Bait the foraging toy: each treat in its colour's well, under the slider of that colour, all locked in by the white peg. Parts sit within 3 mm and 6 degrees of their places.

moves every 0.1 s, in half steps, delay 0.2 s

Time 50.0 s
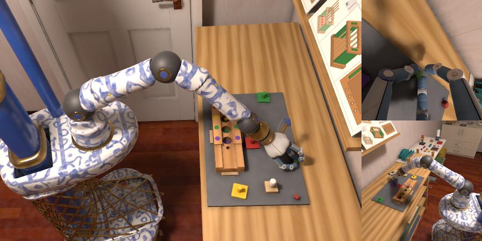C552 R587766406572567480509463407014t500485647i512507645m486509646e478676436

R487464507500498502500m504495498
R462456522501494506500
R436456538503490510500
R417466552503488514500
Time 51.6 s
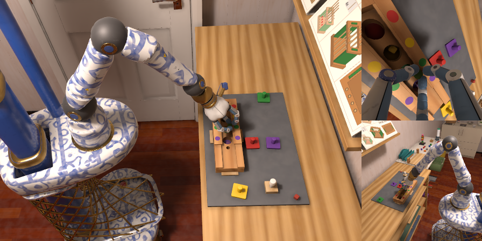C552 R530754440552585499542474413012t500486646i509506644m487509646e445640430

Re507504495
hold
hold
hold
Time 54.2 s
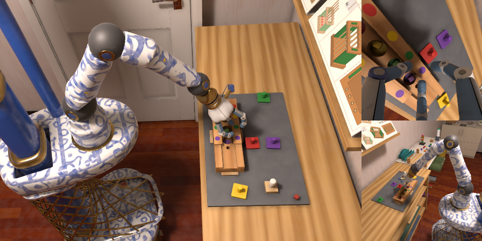C552 R537748428551586492528475407040t500472647i524514646m476514647e444641422

R563478408498528496500
R563484408498526496500e533530471
R565492408498526496500e539538470
R567502410496526496500e547546474
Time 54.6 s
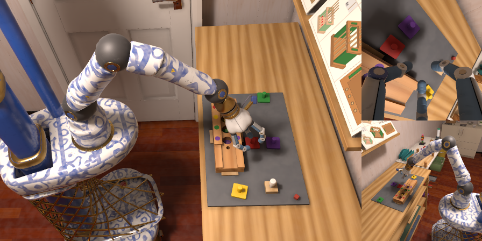C552 R548743411550585482510474404040t500472647i524514647m476514647e448644418

R569510412496524496500
R568522416496522496500
R568536418498520496500
R563546434498518496500
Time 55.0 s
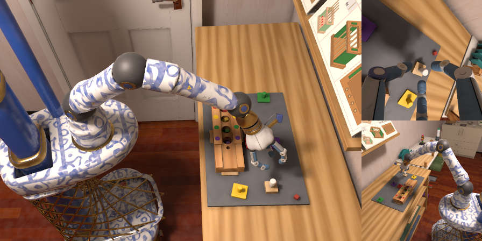C552 R562744391548584473492473404040t500472647i524514647m476514647e458654411

R553550447496514496500
R539546466
R526538476498502498500
R513522489
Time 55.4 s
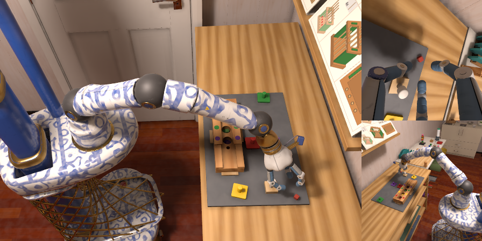C552 R574754377545583466481472406040t500472647i524514647m476514647e470671408

hold
hold
hold
R508510497t500503500i498499500m502498500
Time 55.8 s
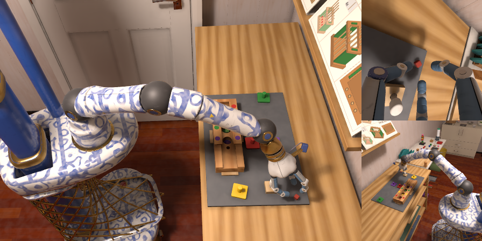C552 R577758375546582466480472406040t500472647i524514647m476514647e473677407

R515522493498500498500t500505500i496498500m504497500
R517532490t500505500m504497500
R517532488t500502499i498499499m502499499
R515524487t500505498i494497498m506497498
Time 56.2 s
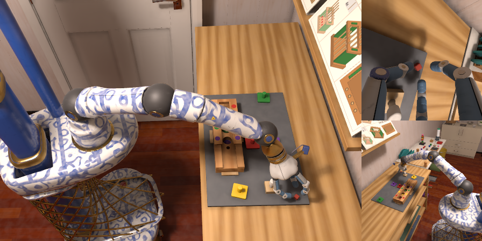C552 R579761374546582465480472406034t500476647i522513647m478513647e475680407

R511518491t500501500i499499500m502499500
Rt500504499i495497498m505497498
R500502498i497498499
Rt500498501i501501501m498501501
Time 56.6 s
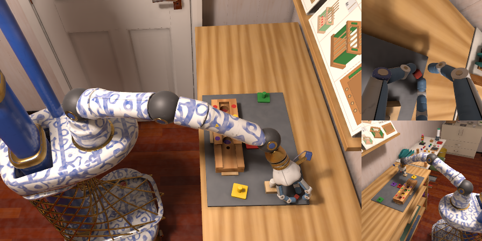C552 R582766372546582465480472406026t500479646i519511646m482510646e477687406

hold
R500500500
Rt500502501i499499501m501500501
Rt500505500i496498500m504498500
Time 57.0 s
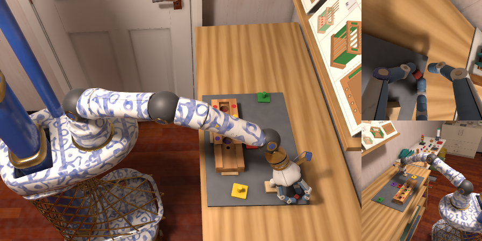C552 R582766372546582465480472406028t500478647i519511646m481511646e477687406

Rt500506500i496497500
Rt500506500i495497500m505497500
Rt500502500i498499500m502499500
Rt500504498i496497498m505497498
R500496500t500504497i495497497m506496496
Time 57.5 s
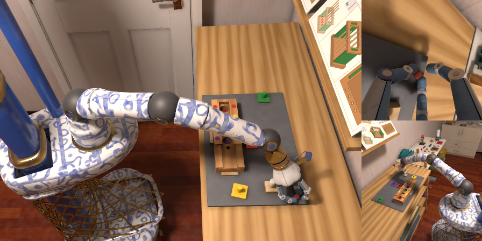C552 R582766372546581465480471406019t500483647i515509647m485509647e477687406

R498480504t500505498i495497498m506495497
R493460513500496500500e487470493
R478450538502488502500
R462452565504480504500m503495498
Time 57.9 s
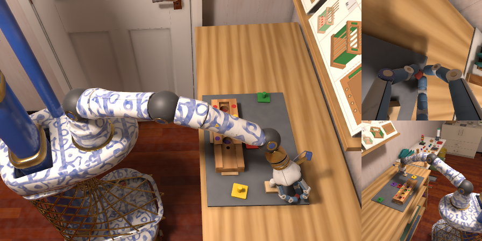C552 R582765372546581465480471406012t500485646i510506644m487509646e477686406

R450460586504476504500
R445470595504474504500
R442480599503474506500
R442486601503476506500e462442518
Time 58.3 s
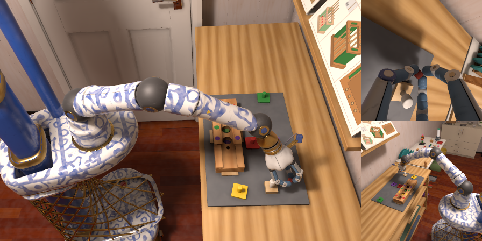C552 R575755385549583472492472404011t500485646i509505644m487509646e470671407

R442488603503476506500e464450521
R442492603503476506500e468456523
R442494603501476506500e469462525
R442496601501476506500m503494498e471466525
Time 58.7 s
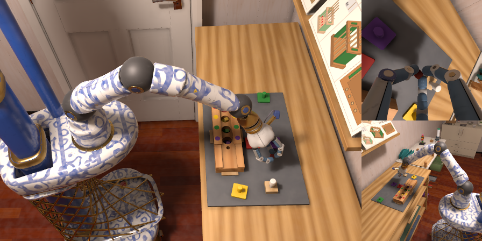C552 R563752406550585483511474404011t500485646i509505644m487509646e461657412

R442500603501476506500e475470526
R442502603501476506500
R442502603501476506500
R442504601501476508500
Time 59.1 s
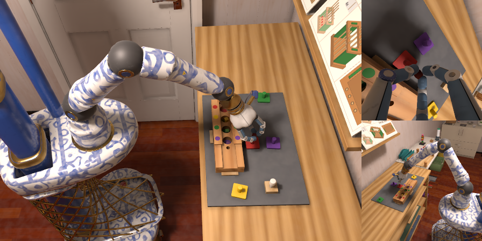C552 R550751428550586492528475407011t500485647i509505644m487509646e455649418

R442506599501476508500
R445510597501474506500e490492519
R452512586502476504500e497496514
R459516570501478506500e503500512
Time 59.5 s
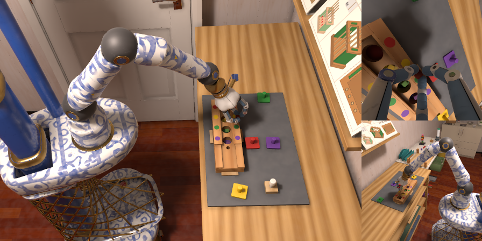C552 R538752450547589500545477414011t500485647i509505644m487509646e451645425

R476524544502486504500e509506511
R490528517500494502500
R498520504
hold
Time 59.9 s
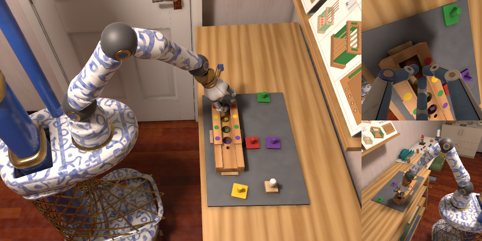C552 R529756465543590508558478422011t500485647i509505644m487509646e452645429

hold
hold
Rt500502499m502497499
Rt500499500m501500500
Ri501501500m499500500
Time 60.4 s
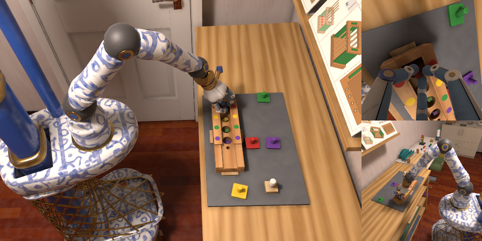C552 R529758465543590508559479422011t500485647i509505644m487509646e452645430

Rt500498500i502501500m498501500
Rt500498500i503502500m497501500
Rt500497500i503502501m497501500
Rt500497500i504502501
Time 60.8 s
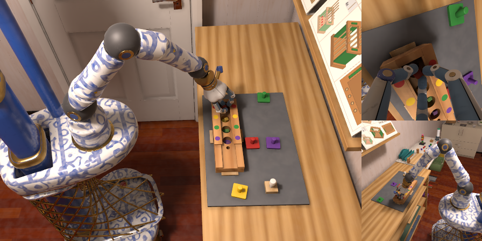C552 R529758465543590508559479422015t500483647i510506644m485510647e452645430

Ri505503502
hold
Ri504502501
hold
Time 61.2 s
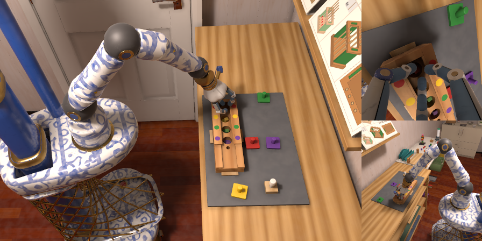C552 R529758465543590508559479422021t500480647i513508645m483511647e452645430

hold
R503482492500502500500t500497500i504502501m497501500
R510464479500506498500i503502500
R527464448500512496500
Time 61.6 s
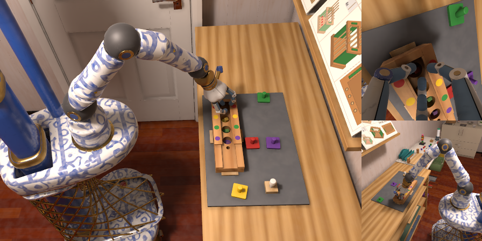C552 R529758465543590508559479422024t500480647i517510646m483511647e452645430

R542476420500518496500
R552486400500520496500
R554494395501520494500e512514459
R553502403501520494500e516518463
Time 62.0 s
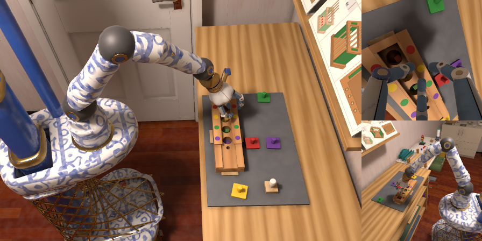C552 R536751452546589503550478416030t500477647i520511646m480512647e449644425

R548506414501518494500e519520474
R538512437498514496500e517518486
R526516458498510496500
R514510481
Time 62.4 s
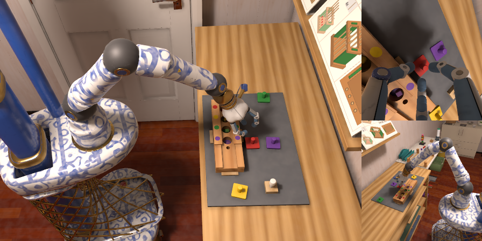C552 R547752431549587497536476410030t500477647i520511646m480512647e454649416

hold
hold
R500500500
R500502500
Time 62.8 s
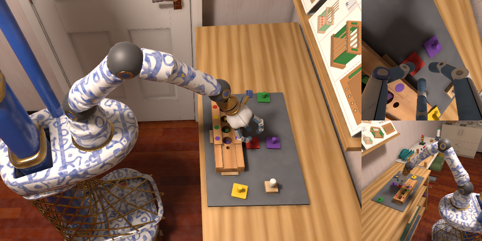C552 R549753428550587496534476409030t500477647i520511646m480512647e455650416

R504512500
R508524499500502500500
R512534499
R512536499
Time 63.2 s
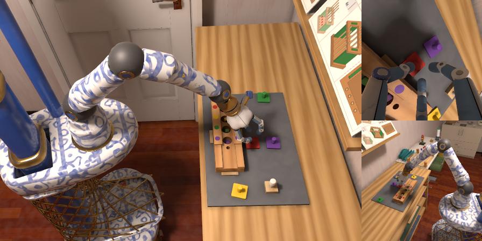C552 R550755428550587495534476409030t500477647i520511646m480512647e456650417

R510530499498500500500
R508520499
R504510500
hold
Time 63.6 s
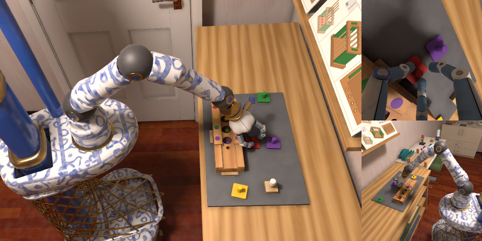C552 R552762428550587495534475409030t500477647i520511646m480512647e461654419

hold
hold
Rt500508500m507496500
hold
hold
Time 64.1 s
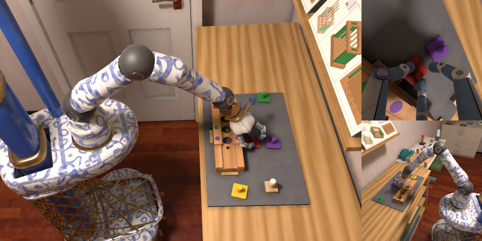C552 R553763428550587494533475409030t500477647i520511646m480512647e461655419

hold
Rt500502499m503498498
Rt500503499m504496498
Rt500504498m505495497
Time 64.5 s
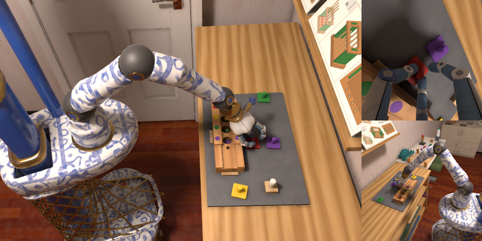C552 R553763428550587494533475409022t500484647i520511646m485509648e461655419

Rt500505498m505494497
hold
Rt500505498m505493497
hold
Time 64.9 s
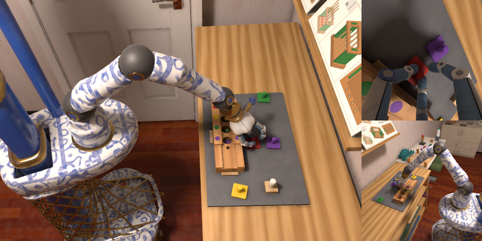C552 R553763428550587494533475409020t500484647i520511646m487509647e461655419

hold
R500478498
R496454496
R479432486500500496500
R458424474501500494500
R432440457501500492500e419444482
